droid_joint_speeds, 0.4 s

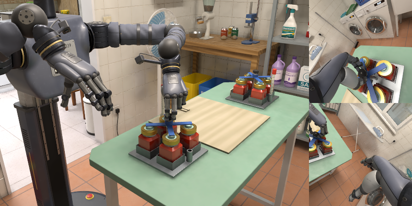R joints 77 59 -48 120 -103 91 -145, 490 -225 287, 1 0 -100, 94 34 0, 96, tips 15 -12 123, 21 106 124, 4 106 125, -13 107 122, -28 104 102. L joints 88 44 -89 110 76 -56 22, 528 82 151, 0 0 -100, -68 73 0, 22, tips 17 -27 124, 24 -63 126, 6 -64 125, -10 -41 57, -22 -41 52. Torso joints 690. Base. Camera 990 -634 557, -54 74 -39, 81 59 -1

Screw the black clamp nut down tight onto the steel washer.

[0.00, 0.00, 0.00, 0.00, 0.00, 0.00, 0.00, 0.00, 0.000, 0.000, 0.000, 0.000, 0.000, 0.000, 0.000, 0.000, 0.000, 0.000, 0.000, 0.000, 0.000, 0.000, 0.000, -0.12, -0.04, 0.16, -0.33, 0.79, -0.03, -1.45, 0.94, -0.003, -0.010, -0.002, 0.000, 0.003, -0.002, 0.002, 0.005, 0.000, -0.002, -0.001, 0.000, 0.000, 0.000, 0.000, 0.000, 0.000, 0.000, 0.000]
